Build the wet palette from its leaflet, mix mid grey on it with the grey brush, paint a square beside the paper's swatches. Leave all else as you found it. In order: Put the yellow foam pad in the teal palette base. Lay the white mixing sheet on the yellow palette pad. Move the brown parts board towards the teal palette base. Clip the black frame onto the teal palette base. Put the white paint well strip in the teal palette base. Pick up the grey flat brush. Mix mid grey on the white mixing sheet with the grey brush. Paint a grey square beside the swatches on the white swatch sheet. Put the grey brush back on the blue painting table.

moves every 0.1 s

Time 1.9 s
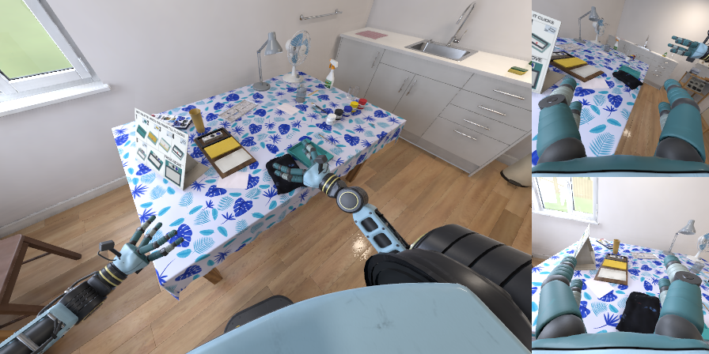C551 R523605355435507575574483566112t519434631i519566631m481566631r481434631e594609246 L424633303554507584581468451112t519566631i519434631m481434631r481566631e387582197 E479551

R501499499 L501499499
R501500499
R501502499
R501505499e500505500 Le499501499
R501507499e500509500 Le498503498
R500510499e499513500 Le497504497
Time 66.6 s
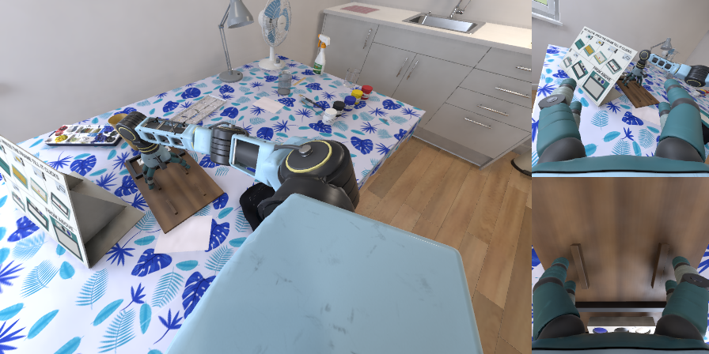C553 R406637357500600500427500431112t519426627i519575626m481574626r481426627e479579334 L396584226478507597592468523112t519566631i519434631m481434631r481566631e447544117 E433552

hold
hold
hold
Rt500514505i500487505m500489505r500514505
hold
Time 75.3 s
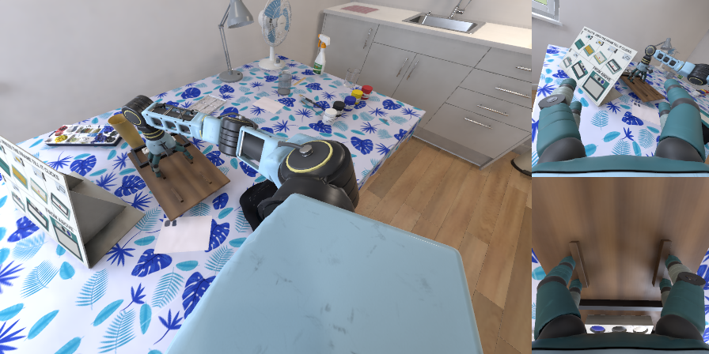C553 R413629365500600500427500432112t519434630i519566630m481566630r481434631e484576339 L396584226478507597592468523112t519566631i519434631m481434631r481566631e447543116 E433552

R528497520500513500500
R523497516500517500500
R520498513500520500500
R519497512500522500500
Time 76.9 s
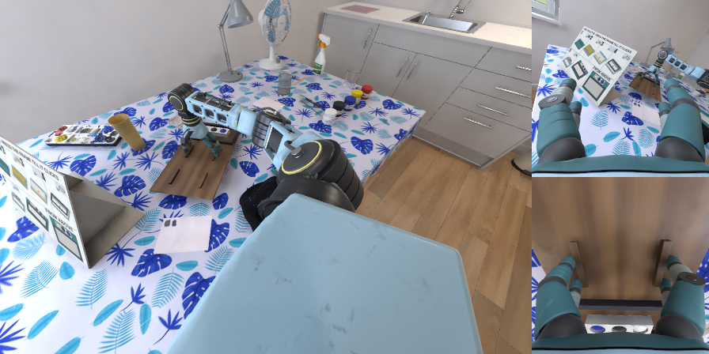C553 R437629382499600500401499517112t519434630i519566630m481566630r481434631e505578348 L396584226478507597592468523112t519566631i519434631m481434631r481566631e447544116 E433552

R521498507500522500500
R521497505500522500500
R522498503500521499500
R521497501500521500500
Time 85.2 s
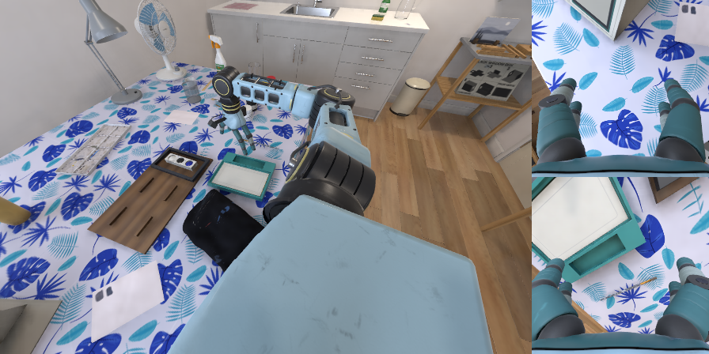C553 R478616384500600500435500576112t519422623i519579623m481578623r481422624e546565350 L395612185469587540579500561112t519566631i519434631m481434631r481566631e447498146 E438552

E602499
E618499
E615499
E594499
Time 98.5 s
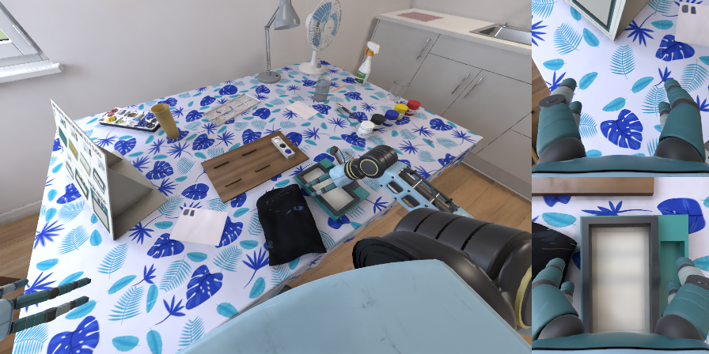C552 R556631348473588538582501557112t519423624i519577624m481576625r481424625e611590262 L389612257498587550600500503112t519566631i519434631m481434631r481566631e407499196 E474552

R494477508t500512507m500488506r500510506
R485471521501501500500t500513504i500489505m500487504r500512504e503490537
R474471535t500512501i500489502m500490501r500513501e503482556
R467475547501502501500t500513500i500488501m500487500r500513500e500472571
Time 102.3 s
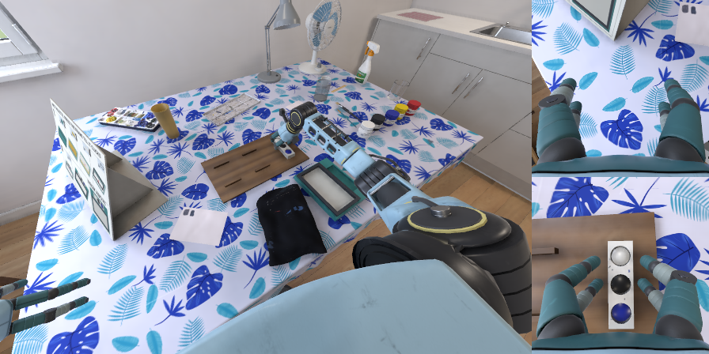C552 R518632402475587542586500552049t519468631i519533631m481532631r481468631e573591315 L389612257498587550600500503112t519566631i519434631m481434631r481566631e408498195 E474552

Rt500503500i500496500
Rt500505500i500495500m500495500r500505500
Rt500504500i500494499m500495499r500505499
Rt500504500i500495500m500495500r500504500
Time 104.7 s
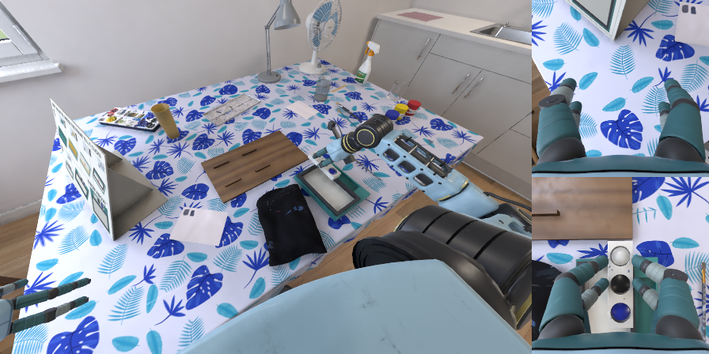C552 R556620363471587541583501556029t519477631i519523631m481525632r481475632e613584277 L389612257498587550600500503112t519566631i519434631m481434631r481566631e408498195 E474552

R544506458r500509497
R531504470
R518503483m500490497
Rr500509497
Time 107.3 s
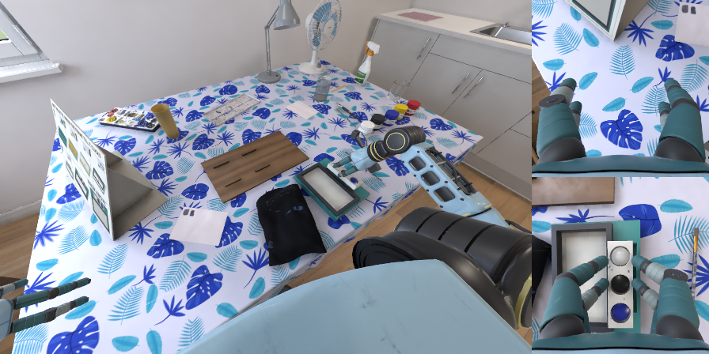C552 R573625359468589533582508557029t519477631i519523631m481524631r481475632e612587267 L389612257498587550600500503112t519566631i519434631m481434631r481566631e407498195 E474552

R507511508r500517495
R503510502e501498502
R501510500m500483495
R500507502r500518495
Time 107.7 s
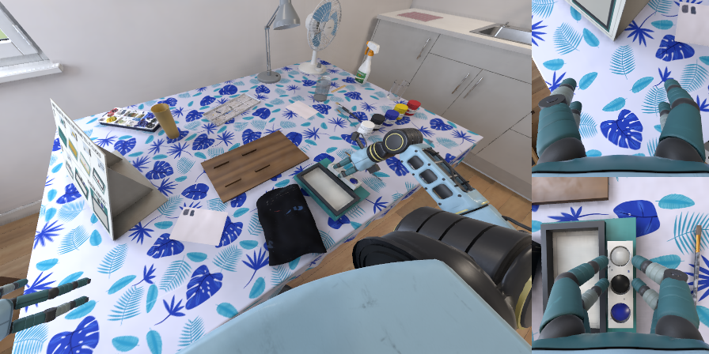C552 R574629360467589532582510557029t519477631i519523631m481524631r481476632e613586269 L389612257498587550600500503112t519566631i519434631m481434631r481566631e407498196 E474552

R500504504r500518494
R500501504501500499500m500483494
R499500502502500498500
R498499499504500497500m500482494
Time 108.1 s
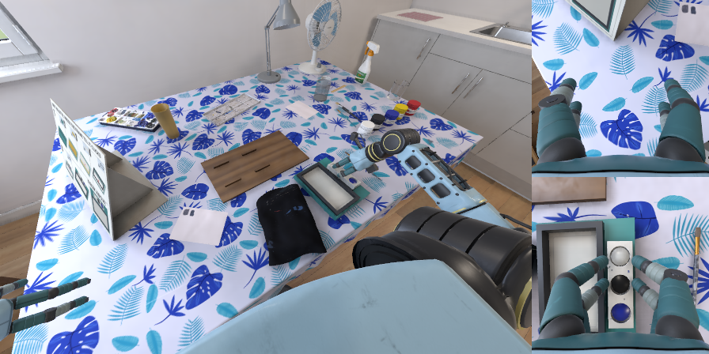C552 R574630362468589533582508557029t519477631i519523631m481524631r481476631e613586270 L389612257498587550600500503112t519566631i519434631m481434631r481566631e408498196 E474552

R498499497505500496500r500519494
R498499497505500497500
hold
Rm500481494
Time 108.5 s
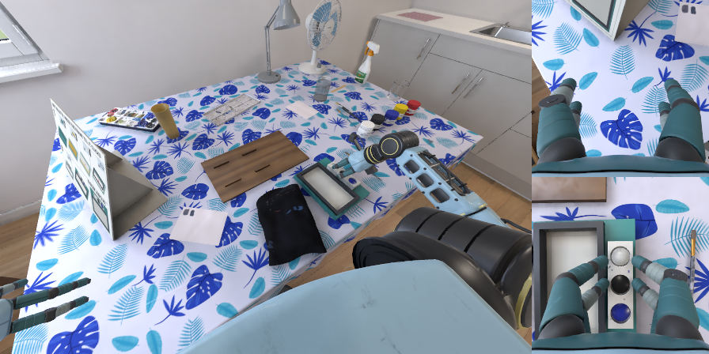C552 R573630361471588537582503557029t519477631i519523631m481524631r481476631e613587268 L389612257498587550600500503112t519566631i519434631m481434631r481566631e407498196 E474552

Rr500519493
Rr500520493
hold
Rt500490500i500510500m500491496r500509496
R500499499m500493496r500508496
R500498499i500509500m500494496r500506496
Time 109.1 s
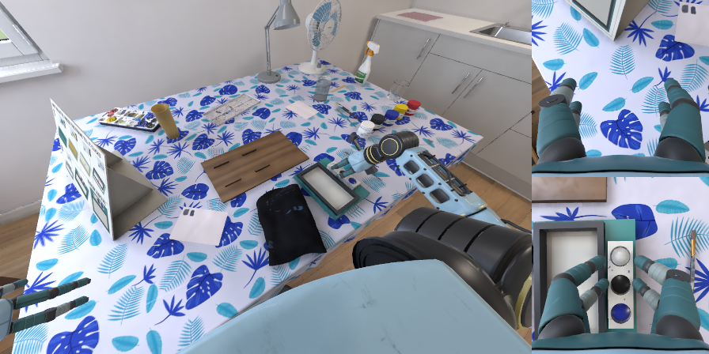C552 R573630361471588538582503557042t519470631i519528631m481525630r481475631e613587268 L389612257498587550600500503112t519566631i519434631m481434631r481566631e407498196 E474552

Rm500495497r500505497
Rm500496498r500503498
Rm500498499r500502499
Rm500499500r500501500
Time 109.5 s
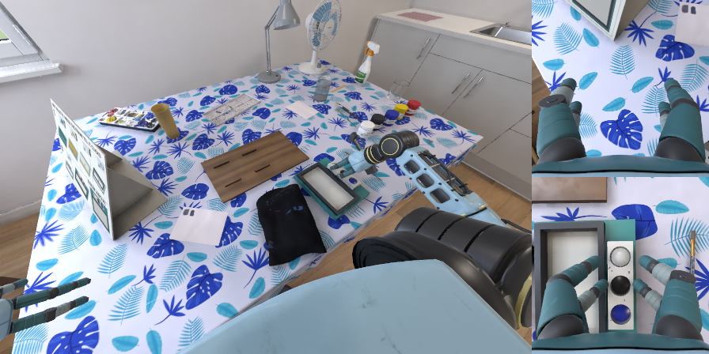C552 R573629361471588538582503557049t519467631i519533631m481526629r481475629e613587268 L389612257498587550600500503112t519566631i519434631m481434631r481566631e408498196 E474552

Rm500500501r500499501
Rm500501501r500498501
Rm500502501r500497501
Rm500504501r500496501
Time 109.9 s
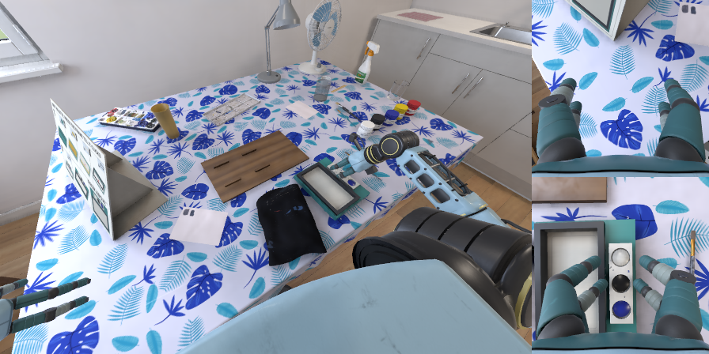C552 R573629361471588538582503557049t519467631i519533631m481527630r481473630e613587268 L389612257498587550600500503112t519566631i519434631m481434631r481566631e408498196 E474552

Rm500506501r500495501
Rr500495501
R501500499
hold
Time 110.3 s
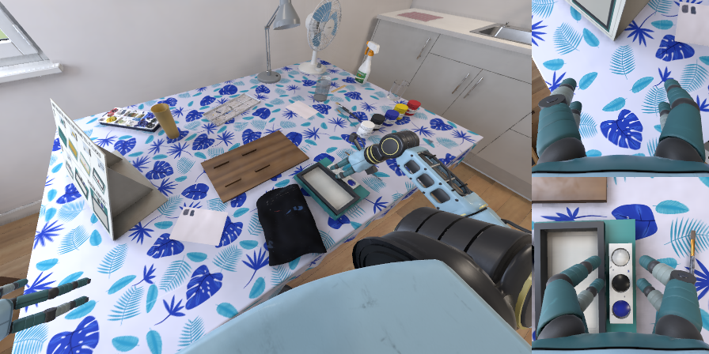C552 R573629361471588538582503557049t519467631i519533631m481532631r481468631e613587268 L389612257498587550600500503112t519566631i519434631m481434631r481566631e408498196 E474552

R501501499
R501502499
R500502499
R500502499
hold
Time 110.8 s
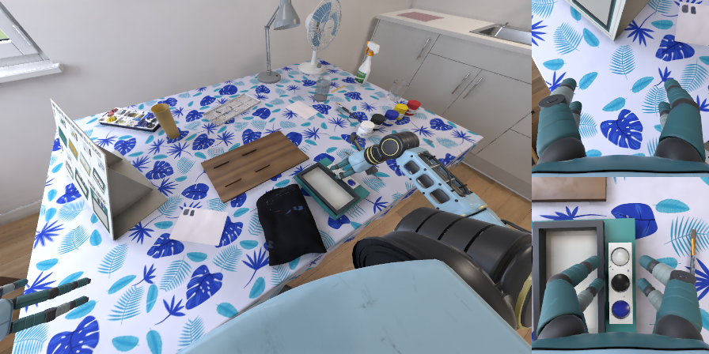C552 R574630361471588538582503557049t519467631i519533631m481533631r481467631e613587268 L389612257498587550600500503112t519566631i519434631m481434631r481566631e408498196 E474552

hold
R500500500
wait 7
Rt500499500i500501500m500501500r500499500
Rt500495500i500505500m500506500r500493500
Rr500492500
Rt500496500r500492500
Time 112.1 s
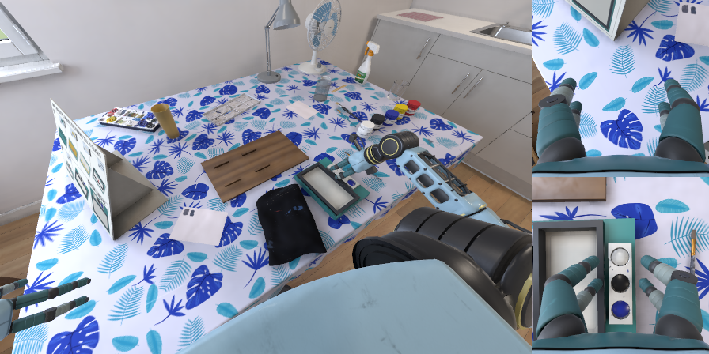C552 R574630361471588537582503557056t519464631i519536631m481536631r481463631e613587268 L389612257498587550600500503112t519566631i519434631m481434631r481566631e407498196 E474552

R500499499m500502500r500497500
Rr500501500
Ri500501500
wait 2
R500492499
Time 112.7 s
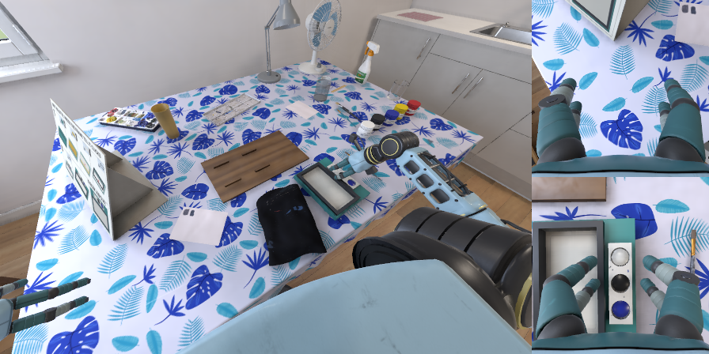C552 R574630361471588538582503557059t519462631i519538631m481538631r481461631e613587268 L389612257498587550600500503112t519566631i519434631m481434631r481566631e408498196 E474552

R500485499
R501478499
R501476499
R500481499
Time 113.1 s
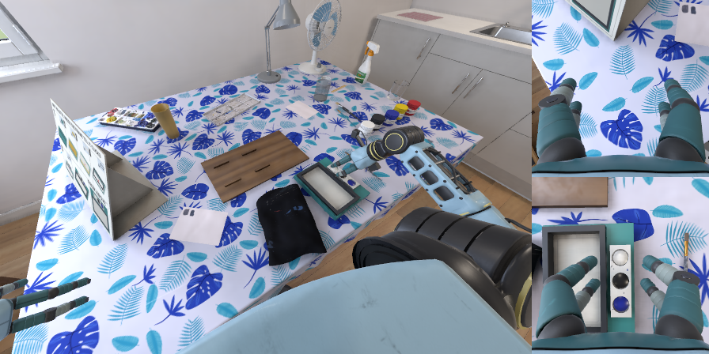C552 R574625361471588538582503557059t519462631i519538631m481538631r481461631e613586268 L389612257498587550600500503112t519566631i519434631m481434631r481566631e408498196 E474552

hold
hold
hold
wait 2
Rt500495501i500505501m500504501r500496501
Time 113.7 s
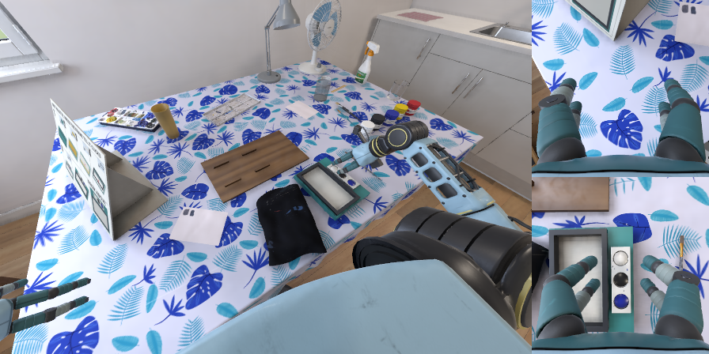C552 R574622361471588538582503557059t519462631i519538631m481538631r481461631e613586269 L389612257498587550600500503112t519566631i519434631m481434631r481566631e408498196 E474552

Rt500486502i500514502m500513502r500487502
Rt500479501i500523501m500522501r500478501
Rt500480499i500524499m500524499r500477499
Rt500484498m500518498r500483498
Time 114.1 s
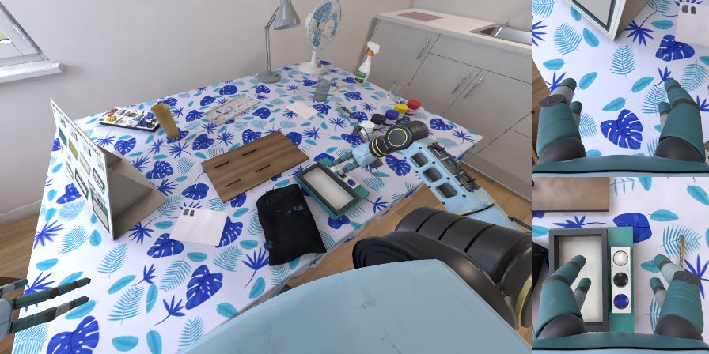C552 R574622361471588538582503557098t519443633i519557633m481556633r481443633e613586269 L389612257498587550600500503112t519566631i519434631m481434631r481566631e408498196 E474552

hold
hold
hold
R502499500499496500500t500506500i500495500m500494500r500506500
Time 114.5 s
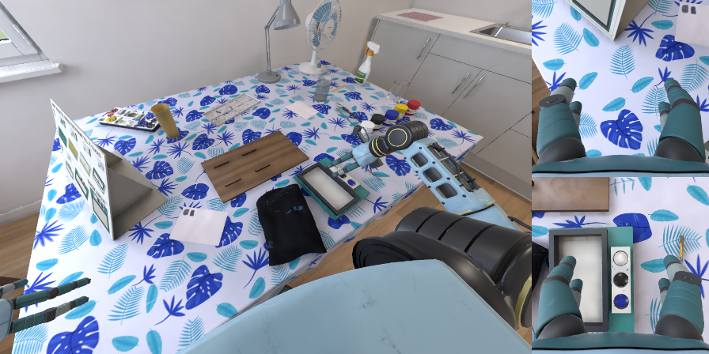C552 R574622361471588537582503557112t519434631i519565631m481566631r481435631e613586269 L389612257498587550600500503112t519566631i519434631m481434631r481566631e408498196 E474552

R504500501499490499500t500512500i500489500m500488500r500512500
R507500503498484498500t500512500i500489500m500488500
R508500504498479497500t500511500i500490500m500489500r500511500
R509500505498476497500t500511500i500490500m500489500r500511500
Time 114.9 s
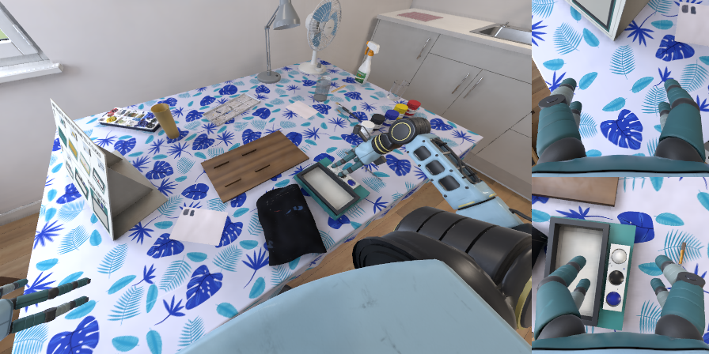C552 R575622362467589530571502571089t519448631i519553632m481552631r481448632e614584272 L389612257498587550600500503112t519566631i519434631m481434631r481566631e407498196 E474552

R509500505498475497500t500511496i500490500m500489497r500511498
R509500505498475497500t500511490i500490495m500489492r500510493
R509500504498475497500t500516483i500490489m500486485r500512486
R509500504498475496500t500515484i500485484m500485483r500516483
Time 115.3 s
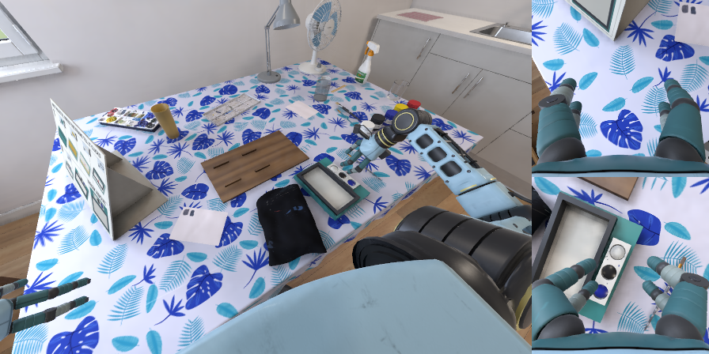C552 R578622363463591518548502588059t519466619i519541626m481537622r481462623e614580278 L389612257498587550600500503112t519566631i519434631m481434631r481566631e407498195 E474552

R509500504498475496500t500511488i500485484m500487486r500513485e502479522
R509500505499475496500t500509493i500488487m500490490r500510489e501478522
R509500504499475496500t500508496i500491491m500491494r500508493e500477522
R509500504500475496500t500509498i500492495m500491497r500508496
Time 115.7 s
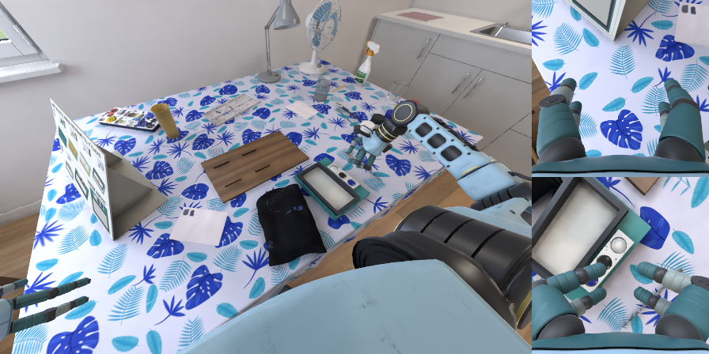C552 R581623365464593506521502598032t519478609i519526611m481524610r481475610e614573285 L389612257498587550600500503112t519566631i519434631m481434631r481566631e407498195 E474552

R509500504500475496500t500506499i500491497m500492498r500509498
R509500504500475496500i500495499m500494499r500505499
R509500504500475495500t500500501m500499499r500502500
R509500504501474495500t500503499i500497498m500497498r500503498
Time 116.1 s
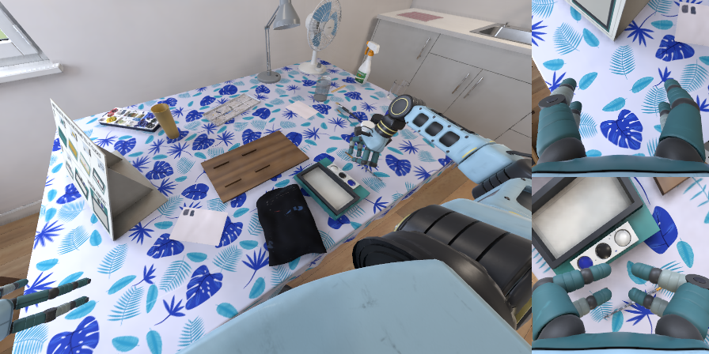C552 R584624366468595496493502600022t519482609i519520609m481518609r481481609e613566292 L389612257498587550600500503112t519566631i519434631m481434631r481566631e407499195 E474552

R509500504501474496500t500501500i500497500m500499500r500502500
R509500504501475496500t500502499i500496499m500496499r500503499
R509500504502475496500t500499501i500499501m500500501r500501501e488456524
R510500504502475496500r500500501
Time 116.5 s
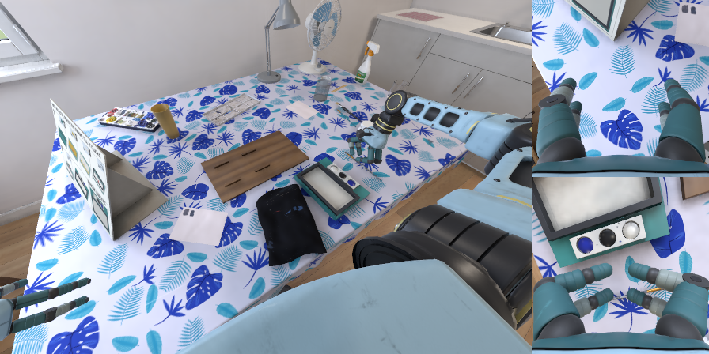C552 R587624367474596489465502594017t519484609i519517609m481516608r481483608e611552300 L389612257498587550600500503112t519566631i519434631m481434631r481566631e407498195 E474552

R508501504502475496500
R508501504502475496500
R507501504503475496500
R508501504503475497500
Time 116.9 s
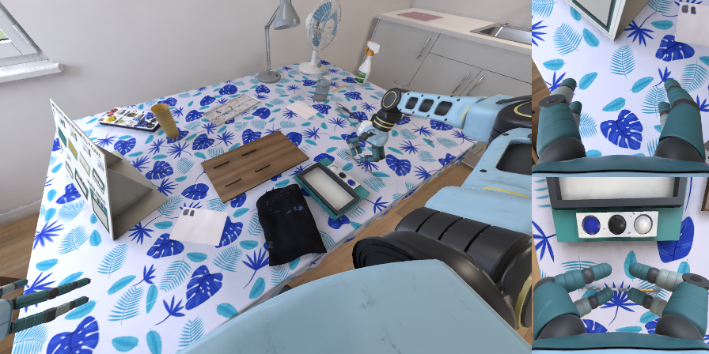C552 R590625369482597485440501580018t519483609i519517609m481517609r481483609e606545305 L389612257498587550600500503112t519566631i519434631m481434631r481566631e408498195 E474552

R508501503503475497500
R508501503503475497500
R507501504503474497500
R508501503503475498500
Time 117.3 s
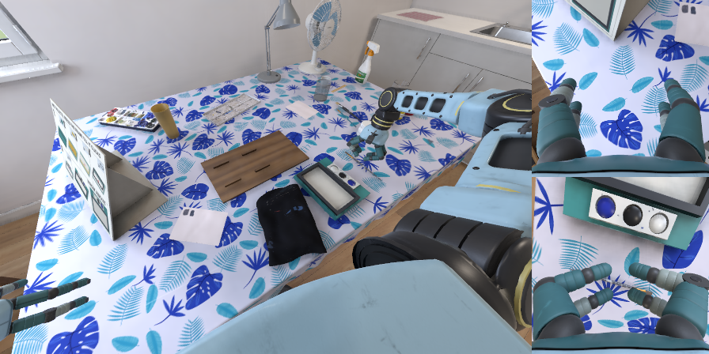C552 R592625371489598484420501560018t519483609i519517609m481517609r481483609e604544308 L389612257498587550600500503112t519566631i519434631m481434631r481566631e408498195 E474552

R508502503504475498500
R508501503504475498500
R508502503504474498500
R508502503504474498500
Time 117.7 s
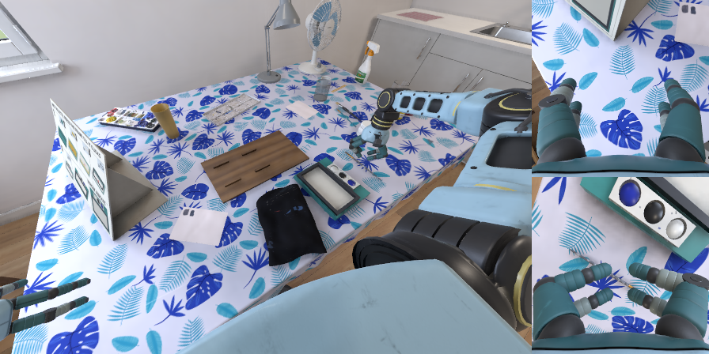C552 R595626372495599486406501535018t519483609i519517609m481517609r481483609e603543309 L389612257498587550600500503112t519566631i519434631m481434631r481566631e408498195 E474552

R508502503504475499500
R508502503504475499500
R508502503504475499500
R508503503504475499500
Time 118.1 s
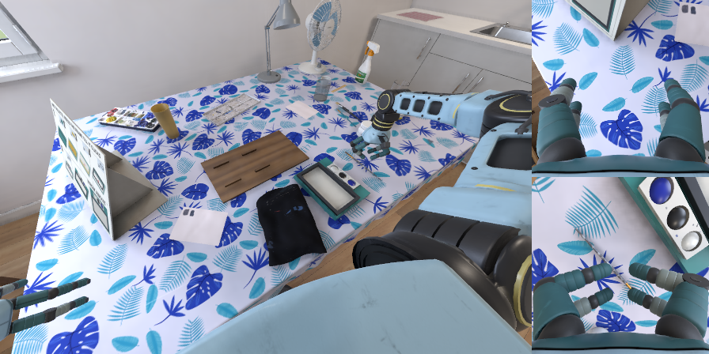C552 R598627373500599489400500507018t519483609i519517609m481517609r481483609e603544308 L389612257498587550600500503112t519566631i519434631m481434631r481566631e408498195 E474552

R507503502505475500500
R508503502505475501500
R508503502504475501500
R508503503504475501500
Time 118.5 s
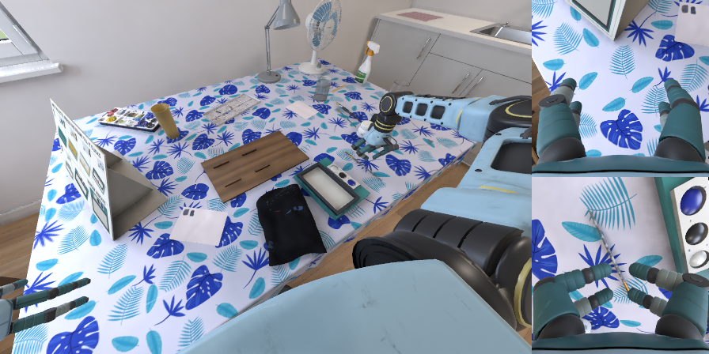C552 R601628375501600494402500479018t519483609i519517609m481517609r481483609e605546306 L389612257498587550600500503112t519566631i519434631m481434631r481566631e408498195 E474552

R507504503504475501500
R507505503504475501500
R507506502504476501500
R507511502503481501500
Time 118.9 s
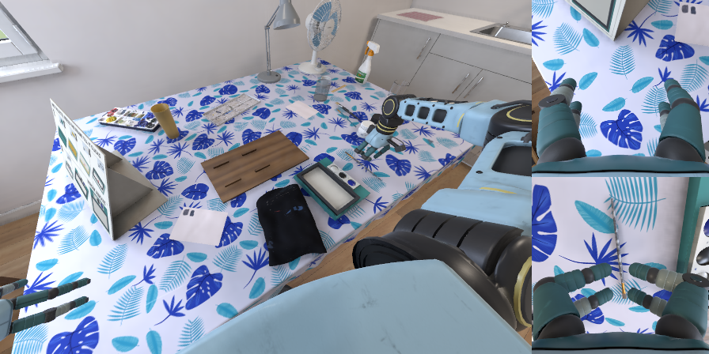C552 R603630376500600499412500453018t519483609i519517609m481517609r481483609e606547305 L389612257498587550600500503112t519566631i519434631m481434631r481566631e408498195 E474552

R506515501502488501500
R504513501
hold
hold
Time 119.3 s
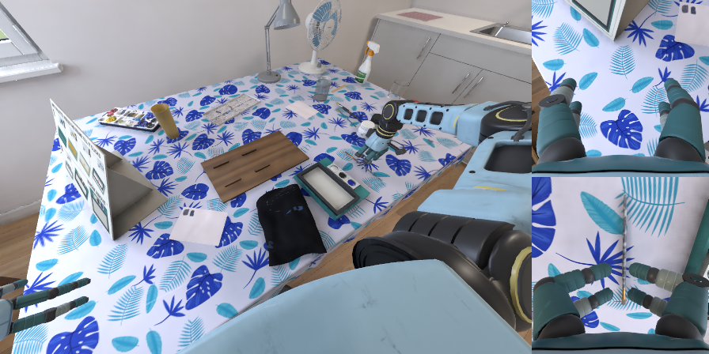C552 R604634377500600500416500446018t519483609i519517609m481517609r481483609e605548307 L389612257498587550600500503112t519566631i519434631m481434631r481566631e408498195 E474552

hold
hold
R497511498
R494521498
R494525498e488499512
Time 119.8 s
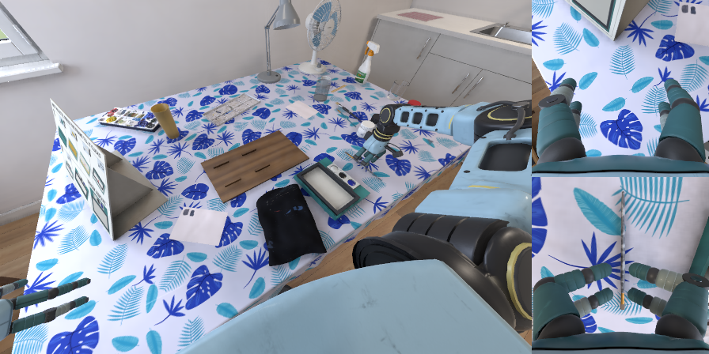C552 R603639376500600500416500446018t519483609i519517609m481517609r481483609e604548308 L389612257498587550600500503112t519566631i519434631m481434631r481566631e408498195 E474552

R496522499e488499511
R498515499e491500509
R499511499e492499506
R500506499501500500500
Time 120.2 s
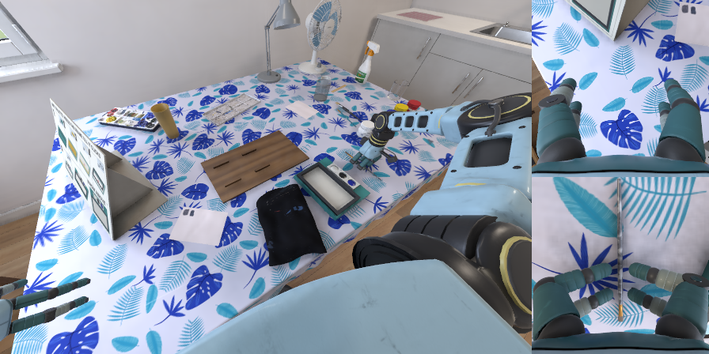C552 R602644376500600500416500446018t519483609i519517609m481517609r481483609e600548311 L389612257498587550600500503112t519566631i519434631m481434631r481566631e408498195 E474552

hold
hold
hold
Rt500505500i500495500m500495500r500505500
hold
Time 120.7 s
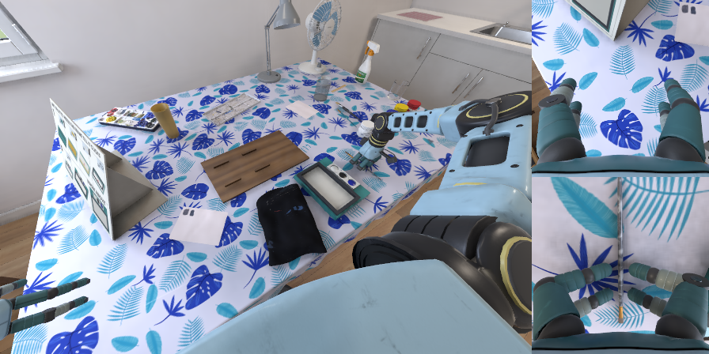C552 R603644376500600500416500446017t519484609i519517609m481516609r481484609e600547312 L389612257498587550600500503112t519566631i519434631m481434631r481566631e408498195 E474552

Rt500505500i500495500r500505500
Rt500505500i500495500m500495500r500505500
Rt500505500i500495500m500495500r500505500
R500500499t500505500i500495500m500495500r500505500
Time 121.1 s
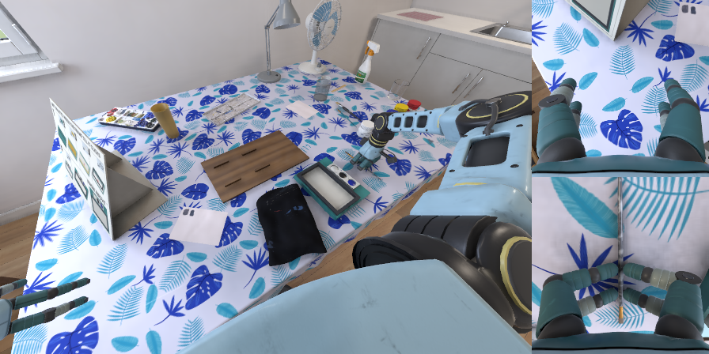C552 R603644376500600500416500446003t519491609i519510609m481510609r481490609e600547312 L389612257498587550600500503112t519566631i519434631m481434631r481566631e408498195 E474552

Rt500505500i500495500m500495500r500505500
R500501499t500501499i500499499m500499499r500501499
Rt500501498i500497497m500497497r500503497
R500501499t500502497i500496496r500503496
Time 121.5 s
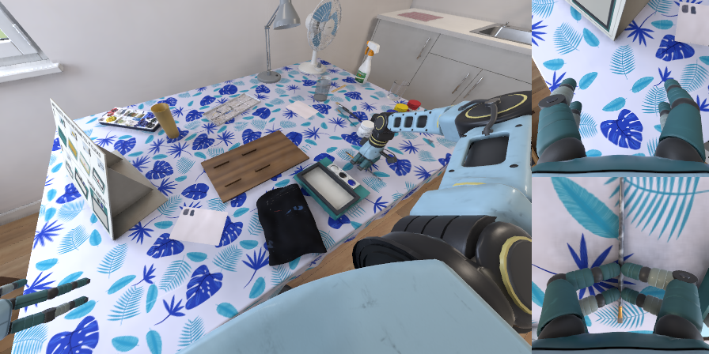C552 R603644377500600500416500446000t519493609i519509609m481508609r481492609e600547312 L389612257498587550600500503112t519566631i519434631m481434631r481566631e408498196 E474552

Rr500503497
Rt500502499
Ri500498500r500502500
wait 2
R500496499
R500492498
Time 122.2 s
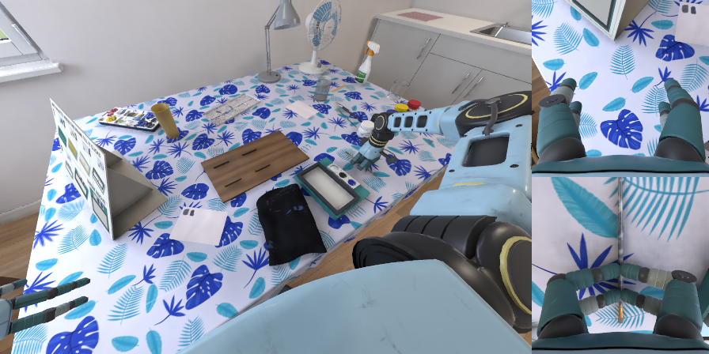C552 R603644377500600500416500446000t519493608i519507608m481507607r481493608e600547312 L389612257498587550600500503112t519566631i519434631m481434631r481566631e408498196 E474552

R500488499
R499485498i500498498
R499477498
R498469498500501500500
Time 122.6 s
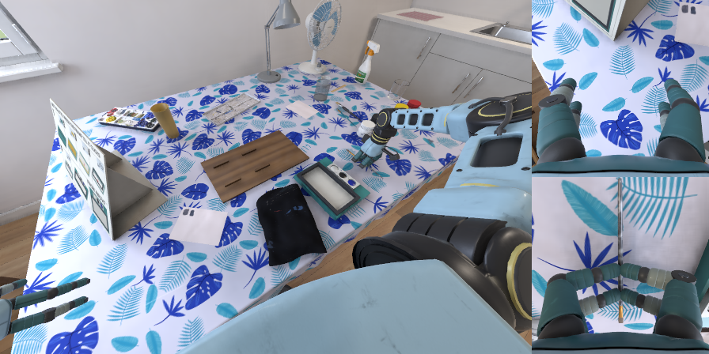C552 R603640376500600501416500446000t519493608i519507608m481507608r481493608e602546310 L389612257498587550600500503112t519566631i519434631m481434631r481566631e408498195 E474552

R495465496500507500500
R492465494500513500500e512492485
R489470491499519500500m500498500e511493484
R485475489499522500500e510495485
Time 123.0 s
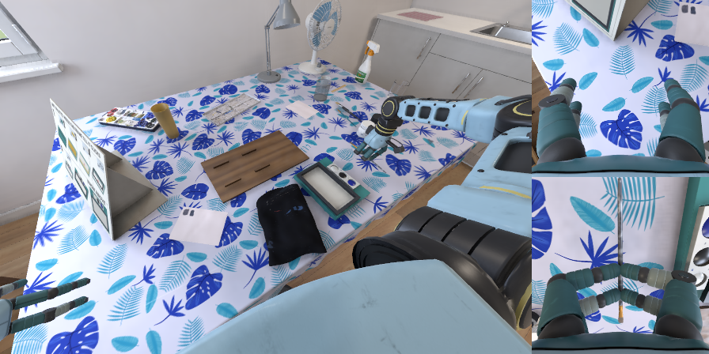C552 R600629375500600501410500456000t519494608i519507608m481507608r481493608e606544304 L389612257498587550600500503112t519566631i519434631m481434631r481566631e408498195 E474552

R481482486499524500500e508495488
R479487484500525500500e505489491
R477492483500525500500m500499499r500502498e502485493
R477495482500525500500
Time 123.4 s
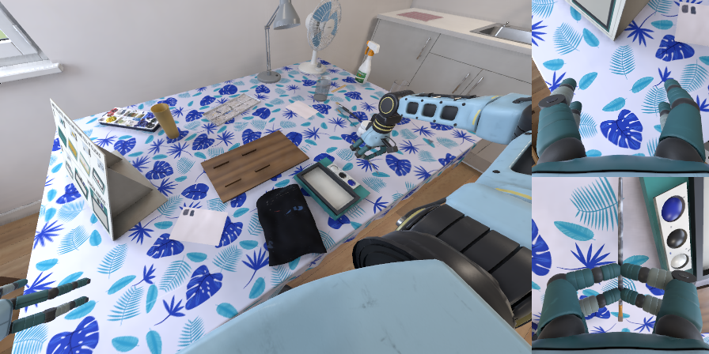C552 R595625372500600501402501479000t519493608i519507608m481507608r481493608e609541301 L389612257498587550600500503112t519566631i519434631m481434631r481566631e408498195 E474552

R477498481499525500500
R477500482499525501500
R476501482499524501500
R476502482500524501500
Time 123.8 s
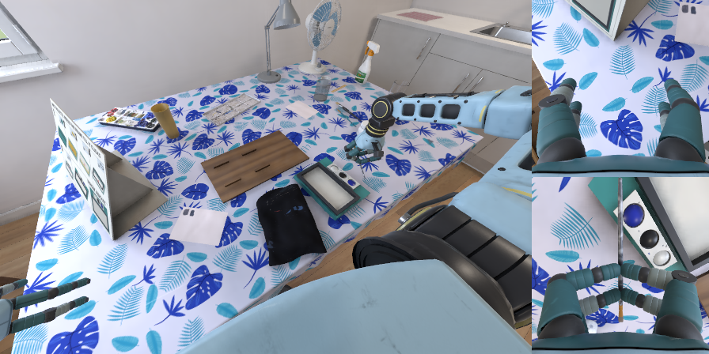C552 R587624365501600500401501510000t519493608i519507608m481507608r481493608e608536300 L389612257498587550600500503112t519566631i519434631m481434631r481566631e408498195 E474552

R476502483500524500500
R476503483500525500500e495488501
R476503483500525500500e494488502
R476504483500525501500e494489503
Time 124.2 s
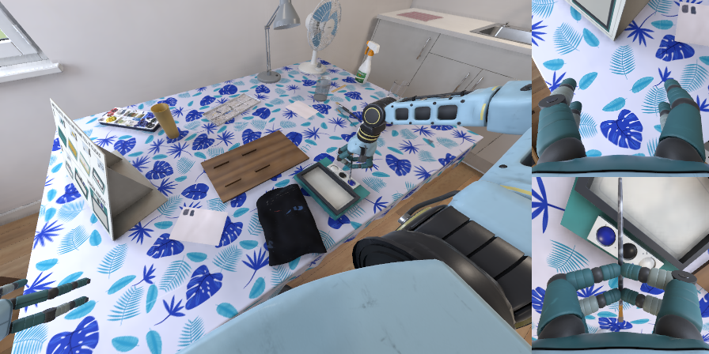C552 R579625360501600500407501537000t519493608i519507608m481507608r481493608e607532300 L389612257498587550600500503112t519566631i519434631m481434631r481566631e408498195 E474552

R476504482500524501500
R476505482500524501500
R477506483500524501500
R477507483500525501500
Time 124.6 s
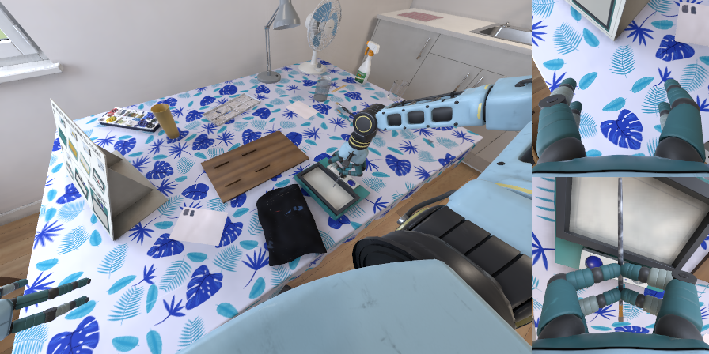C552 R572627355501600500420501561000t519493608i519507608m481507608r481493608e605529301 L389612257498587550600500503112t519566631i519434631m481434631r481566631e408498195 E474552

R478509484500525501500
R479511485500523501500e492499509
R482515487500518500500i500498499m500498498r500501499
R486518489500512500500
